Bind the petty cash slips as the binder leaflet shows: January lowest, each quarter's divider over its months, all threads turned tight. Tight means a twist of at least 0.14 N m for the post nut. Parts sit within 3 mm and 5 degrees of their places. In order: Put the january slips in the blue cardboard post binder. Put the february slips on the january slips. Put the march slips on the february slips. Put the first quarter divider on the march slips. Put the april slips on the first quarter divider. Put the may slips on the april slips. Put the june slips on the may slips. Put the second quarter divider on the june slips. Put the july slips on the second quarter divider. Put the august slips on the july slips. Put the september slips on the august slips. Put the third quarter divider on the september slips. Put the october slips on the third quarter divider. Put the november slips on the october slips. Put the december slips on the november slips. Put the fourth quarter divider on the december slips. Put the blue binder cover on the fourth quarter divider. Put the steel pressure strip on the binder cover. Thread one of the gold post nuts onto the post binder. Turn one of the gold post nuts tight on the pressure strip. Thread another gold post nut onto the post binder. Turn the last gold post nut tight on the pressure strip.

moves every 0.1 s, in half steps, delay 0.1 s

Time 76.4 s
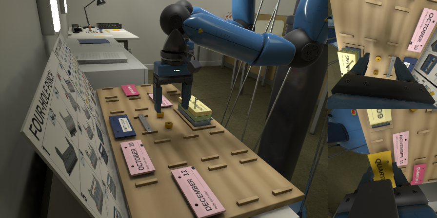C524 R515564472499600501406499466055e582522512 L503569399500600501406501467071e583523400

R527498399 L440530415
R528500401 L442532414
R528500401 L445530418
R528502401 L455524434
R528502406 L467516452
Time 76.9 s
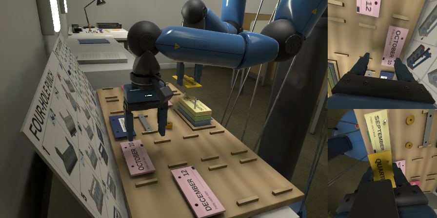C524 R521564445499600500406499466055e569524508 L487577377500600501406501467071e566518393

R525504422 L479510471
R518506439 L489506486
R512504460 L495502494
R507502477
R504502486500500500500
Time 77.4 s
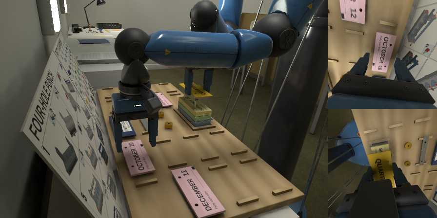C524 R526565428500600500406500466055e561525497 L482579371500600500406500467071e560515390

R501502492
hold
hold
hold
R501504502
R501510502
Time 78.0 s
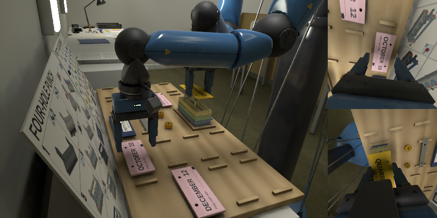C524 R526565426500600500406500466055e561525496 L482579371500600500406500467071e560515390

R500514500
R500516500
R500518500
R500516500
hold
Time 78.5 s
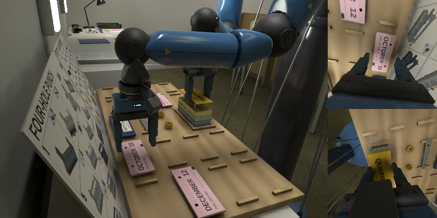C524 R526570426500600500406500466055e561525497 L482579371500600500406500467071e560515390

hold
hold
R500508500 L501512502
R500514500 L501524502
R500516500 L501530502
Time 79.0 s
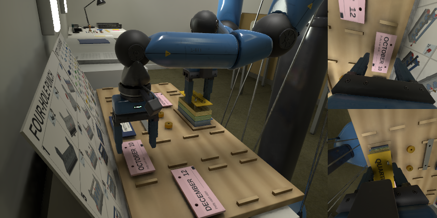C524 R526571426500600500406500466055e561525497 L482580371500600500406500467071e560515390

R500514500 L500530500500498500500
R501510502 L500524500
R500506500 L500514500500500500500
R500502500 L500506500
hold
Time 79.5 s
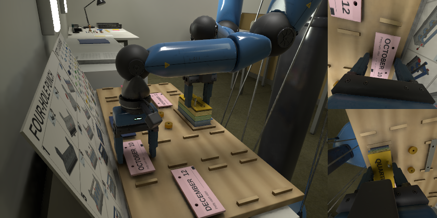C524 R526575426500600500406500466055e562525497 L483587371500600500406500466071e559515390

L500500500
hold
R500500500500500500516 L501500502500500500478
hold
hold
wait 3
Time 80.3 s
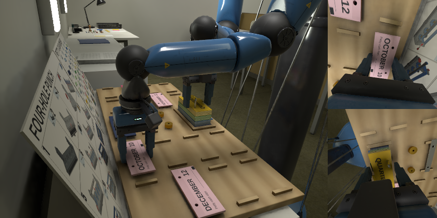C524 R526575426500600500406500466071e562525497 L483588371500600500406500466055e559515390

R500498500 L500498500
R500488500 L500484500500500500493
R498474504 L501466502500500500504
R483454521 L511438514
R467442542 L522418531
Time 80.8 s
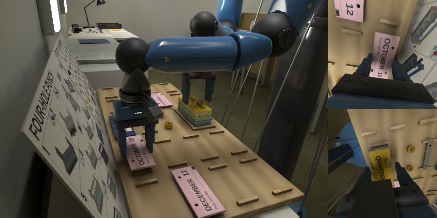C524 R526571427500600500406500466071e561525497 L483582371500600500406500466055e560515390

R451464564 L537424553
R440498579 L546440571
R435520582 L555458582
R434534581 L558474586
R437544578 L560486588
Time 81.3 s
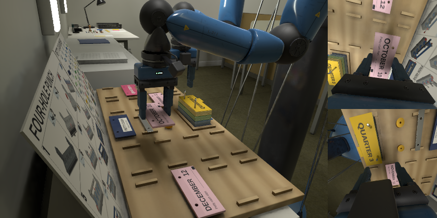C524 R511567446500600499406500466071e564525502 L495565389500600500406499466055e572520396

R440548573 L561492590
R450544560 L562496588
R462534548 L562500591
R475522533 L561500590
R485514520 L560502588
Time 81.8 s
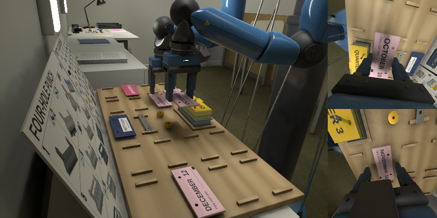C524 R498578463500600500406500466071e567525503 L512564413500600500406500466055e588524401

R493506508 L551504574
L542504559
L528504542
L518504526
L511502514
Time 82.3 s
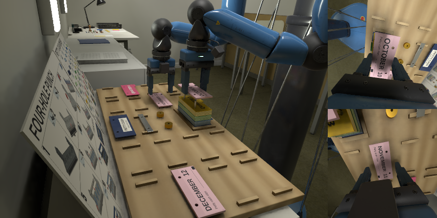C524 R496579465500600500406500466071e566525503 L524564429500600500406500466055e596525401

L505502509
R500500500
L501500502
hold
hold
L500504500
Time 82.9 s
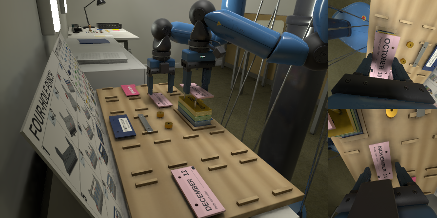C524 R496579465500600500406500466071e566525503 L525565430500600500406500466055e597525401

L500510500
L500514500
L500516500
L500518500
L500516500
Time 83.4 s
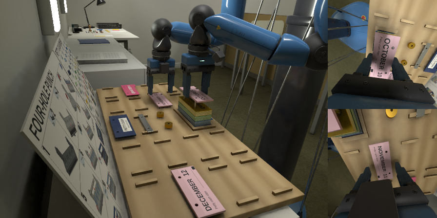C524 R496579465500600500406500466071e566525503 L525568430500600500406500466055e597525400

L500508500
hold
hold
R500512500 L500506500
R500524500 L500514500
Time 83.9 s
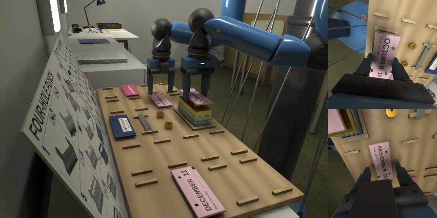C524 R496580465500600500406500466071e566525503 L525570430500600500406500466055e598525400

R500530500 L500516500
R500530500 L500514500
R500524500 L500510500
R500514500 L500506500
R500506500
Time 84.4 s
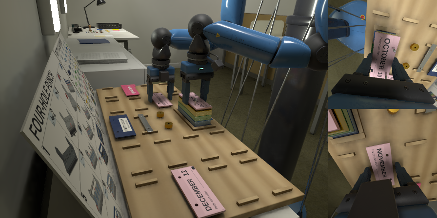C524 R496587465500600500406500466071e566525503 L525574430500600500406500466055e598525400

hold
hold
R500498500500502500478 L500498500500502500516
hold
hold
R500500500
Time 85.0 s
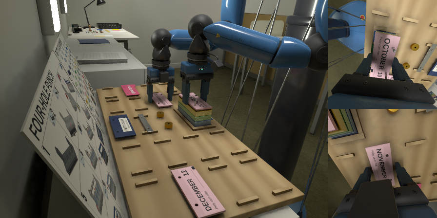C524 R496587465500600500406500467071e566525503 L525574430500600500405500467055e598525400

hold
hold
R500498500
R500486500 L503488500
R502466499499500498493 L502474496
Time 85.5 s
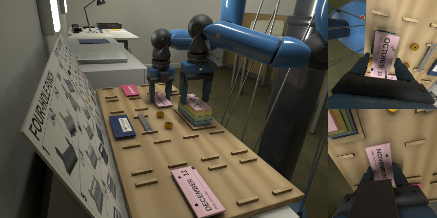C524 R496587465500600500406500467055e566525503 L525574430500600500405500467071e598525400

R507436492499500498504 L498456471
R515414483 L495446443
R531416465 L492466417
R546430448 L492494399
R557456434 L491510392
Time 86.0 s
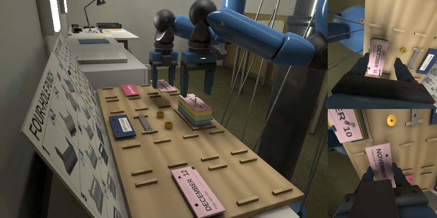C524 R500570460500600499405500467055e566525503 L523564419500600501405500467071e599525400

R564478423 L491516392
R567492421 L491520392
R569500422 L491522392
R560504434 L492524394
R547504447 L489526393
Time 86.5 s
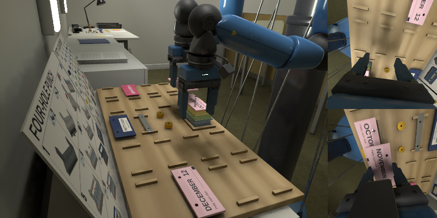C524 R517564440500600500406500467055e564525502 L520568389500600501405501467071e598525399

R533506464 L489526393
R520504477 L489526393
R512502486500500500500 L491524395
R507502492 L492524397
L492520412
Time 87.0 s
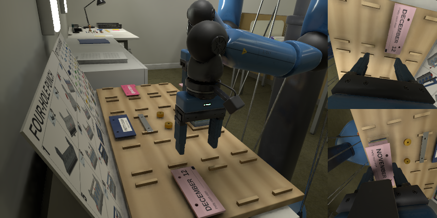C524 R524565431500600500406500467055e562525499 L517575360500600501405501467071e589524394

L493516434
R500498500 L495510455
L497506474
L498502488
hold
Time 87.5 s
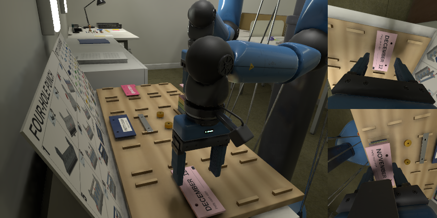C524 R525565430500600500406500467055e562525498 L515579344500600501405500467071e582522388

hold
R500506500
R500512500
R500514500 L500500500500498500500
R500516500
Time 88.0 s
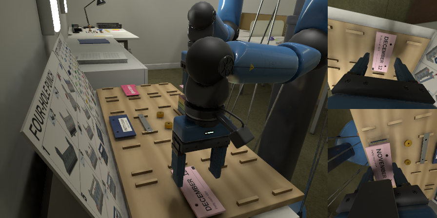C524 R525566430500600500406500467055e562525499 L515579343500600500405500467071e582522388

R500516500
R500514500
R500508500
hold
hold
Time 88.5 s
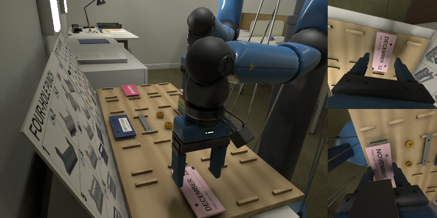C524 R525569430500600499406499467055e562525499 L515579344500600500406500466071e582522388

R501498502
R501494502
R500496500 L500498500
R500500500
R500504500
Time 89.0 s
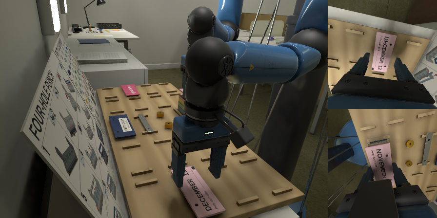C524 R525569430500600500406500467055e562525499 L515579343500600500406500467071e582522388

R500506500
R500504500
hold
hold
R500508500 L501512502
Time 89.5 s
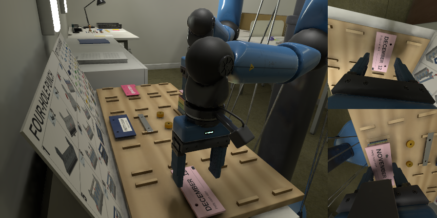C524 R525570430500600500406500467055e562525499 L515579343500600500406500467071e582522388

R501516502 L501524502
R501512502 L500532500
R500506500 L500532500
L500524500
L500514500
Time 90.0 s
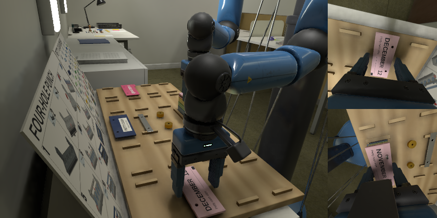C524 R525573430500600500406500467055e563525500 L515586344500600500406501467071e582522388

R500500500
hold
L500500500
hold
R500500500500500500516 L500500500500500500478
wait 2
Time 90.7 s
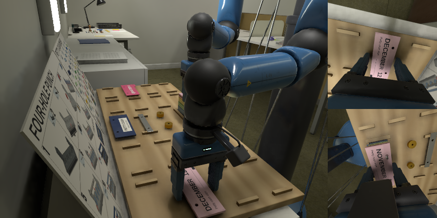C524 R525573430500600500406500467055e563525500 L515588344500600500406500467071e581522388

hold
hold
hold
R500496500 L500496500500500500493
R500488500 L500484500500500500504
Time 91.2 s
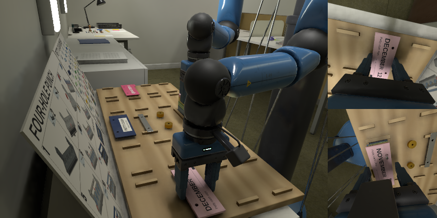C524 R525573430500600500406500467071e563525500 L515588344500600500406500467055e581522388

R498476504 L501466504
R479460522 L503438520
R455454543 L504416540
R437472563 L505422565
R428496573 L507440586
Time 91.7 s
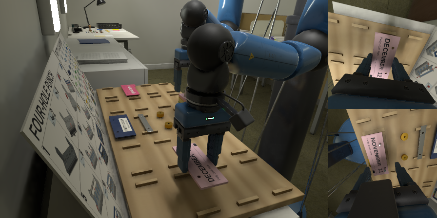C524 R518564437500600499406500467071e563525500 L516572350500600500406500466055e584523390

R423510574 L508460601
R423516574 L509474608
R423520574 L510486609
R423524574 L510494609
R423526574 L509498611
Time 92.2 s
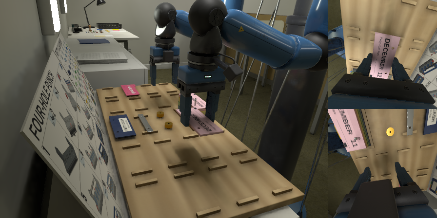C524 R498568458501600499406500467071e563525501 L519564378500600499406500466055e593524398

R423526574 L510498612
R423526574 L512500611
R423526574 L509500611
R423524574 L509502611
R426522571 L509502608
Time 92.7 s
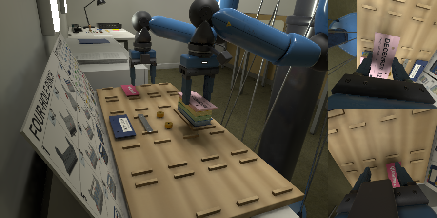C524 R477575478501600499406501467071e555524499 L522564408500600499406500467055e599525400

R438520560 L508504593
R452516546 L507504573
R470510529 L505504552
R482504516 L503504533
R491502507 L502502519
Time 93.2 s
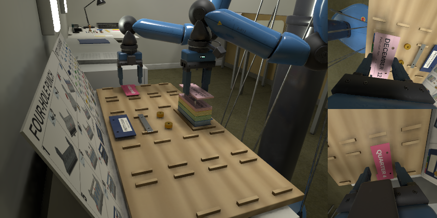C524 R464579492501600500406500467071e544523499 L525565428500600500406500467055e597525400

L502500512
hold
hold
hold
L500506500
L502512499
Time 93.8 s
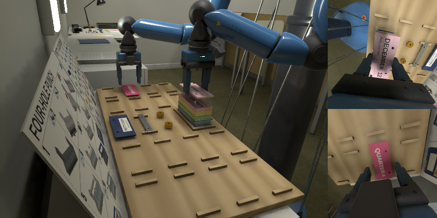C524 R463579492500600500406500467071e543522499 L525565431500600500406500466055e597525401

L502514499
L500516500
L500518500
L500514500
L500508500
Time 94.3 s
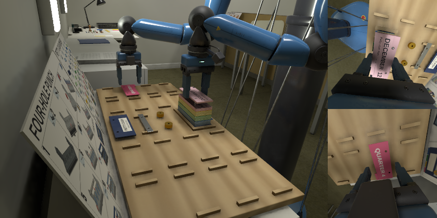C524 R463579492500600500406500467071e543522499 L525569430500600500406501466055e597525400

hold
hold
hold
R502512499 L500504500
R502524499 L500508500
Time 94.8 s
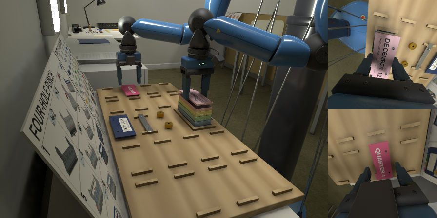C524 R463579492500600500406500467071e543522499 L525570430500600500406500467055e598525400

R502532499 L500506500
R500532500 L500504500
R500524500
R500514500
hold
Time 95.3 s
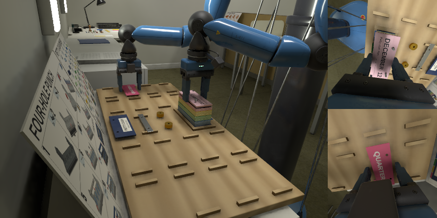C524 R463587492500600500406500467071e542522499 L525572430500600500406500467055e598525400

hold
hold
R500500500500500500478 L500500500500500500513
hold
hold
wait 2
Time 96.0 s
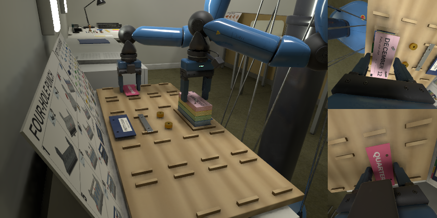C524 R463588492500600500406500467057e542522499 L525572430500600500406500466068e598525400

hold
R501492502 L502492499
R500476500500500500493 L502482499
R508450494500500500504 L503472482
R521424481 L510462451
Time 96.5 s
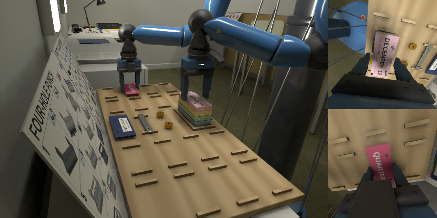C524 R463585492500600500406500467055e543522499 L525570430500600500406500467068e598525400

R538418465 L517466422
R556428445 L521484404
R570448434 L522498399
R575468427499498498500 L520502397
R578482425 L520504397
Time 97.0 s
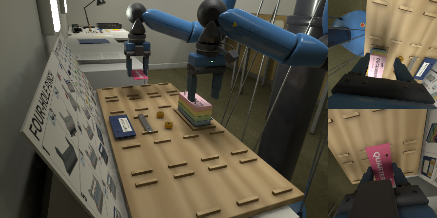C524 R475567480499600501406500467055e551524498 L529564409500600501406501466068e605525399

R578490425 L520504397
R580494424 L522506396
R581498422 L522506396
R581500422 L520506397
R581500422 L519506395
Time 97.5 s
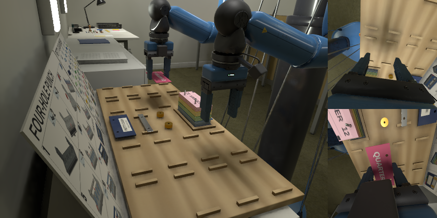C524 R494564461499600500406499466055e562525500 L533565383500600501406501467068e608524402

R581502422 L517504405
R581502422 L514504425
R574502429 L510502446
R559504443 L507502467
R546506458 L503500482
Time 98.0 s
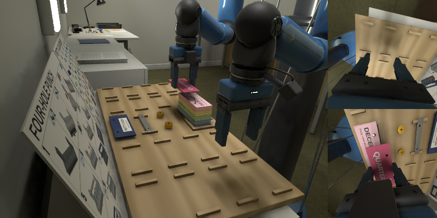C524 R517564438499600500406499466055e563525501 L538566358500600501406501467068e602525402

R530506471
R518504481
R510502490 L500500500
R505500496
R502500499
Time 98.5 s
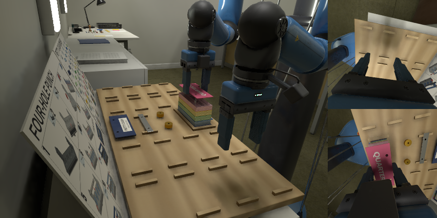C524 R525565430500600499406500466055e562525499 L538566356500600500406500467068e601525401

hold
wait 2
R500504500
R500510500
R500514500
R500516500500502500500
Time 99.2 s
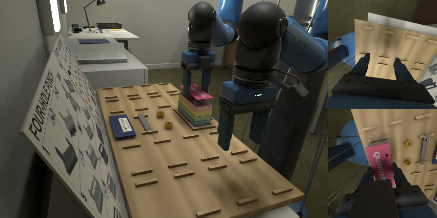C524 R525566430500600499406500466055e562525499 L538566355500600500406500467068e601525401

R500518500
R500516500
R500510500
hold
hold
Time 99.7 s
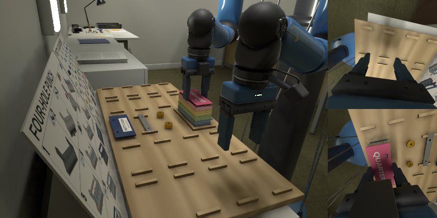C524 R525570430500600499406500467055e562525500 L538566355500600500406500467068e601525401

R500498500500500500519
hold
hold
hold
hold
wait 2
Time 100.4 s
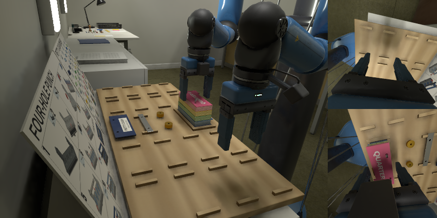C524 R525570430500600499406500467074e562525500 L538566355500600500406500467068e601525401

R501490502
R496478498
R466470486
R433468474
R414484469
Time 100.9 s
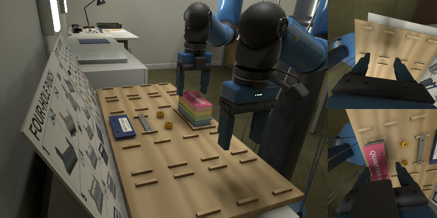C524 R522566429500600499406500467074e561525497 L538566356500600500406500467068e601525401

R407504467
R406516465
R407522467
R410530467
R411534466
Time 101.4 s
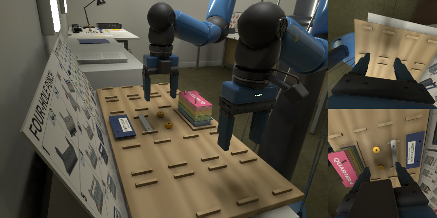C524 R494568419501600500406501467074e547521481 L538566355500600500406500467068e601525401

R411536466
R413536467
R428530473
R445522480
R466514486
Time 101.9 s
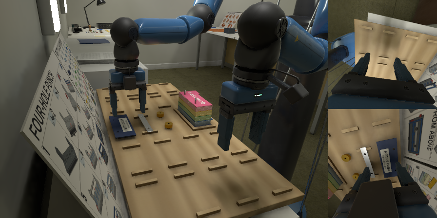C524 R471577412501600500406501467074e529511468 L538566355500600500406500467068e601525401

R481508492
R490504497
hold
hold
hold
R502512499
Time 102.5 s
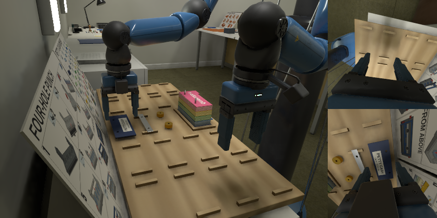C524 R467579410500600500406500467074e524507465 L538566355500600500406500467068e601525401

R500524497
R500530497500498500500
R500530500
R500522500500500500500
R500512500
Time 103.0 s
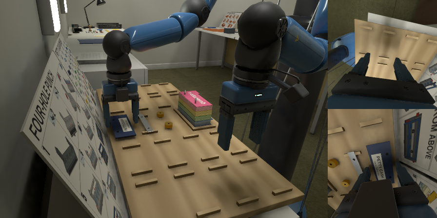C524 R467585410500600500406500466074e523506463 L538566355500600500406500467068e601525401

R500506500
hold
hold
R500500500500500500478
hold
hold
